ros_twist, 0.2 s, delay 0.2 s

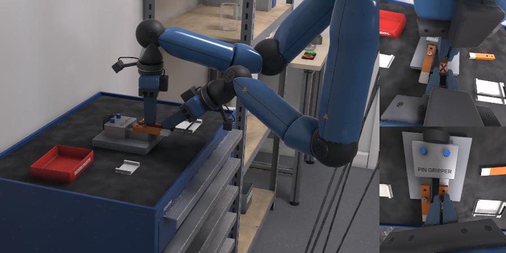R 576 31 70, -1 0 -100, 24 -97 0, 9. L 524 32 64, 79 -1 -62, -1 -100 0, 17. Base. Camera 19 1482 639, 28 -89 -35, -95 -31 4

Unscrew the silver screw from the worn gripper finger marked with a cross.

right_twist: {linear: {x: 0.000, y: 0.000, z: 0.000}, angular: {x: 0.03, y: -0.02, z: -1.09}}
right_gripper: {position: 0.024}
left_twist: {linear: {x: 0.000, y: 0.000, z: 0.000}, angular: {x: 0.00, y: 0.00, z: 0.00}}
left_gripper: {position: 0.000}
cmd_vel: {linear: {x: 0.000, y: 0.000}, angular: {z: 0.00}}
